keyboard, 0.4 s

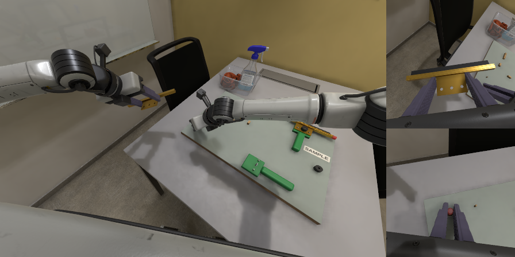R 16 479 418, -28 82 50, 87 0 49, 13. L -173 335 417, 25 77 59, 94 -33 2, 69. Base. Camera 524, 0 77 64, 100 0 0

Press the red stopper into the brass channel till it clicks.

R> d2 r20 s1 q1 x13 L> x10
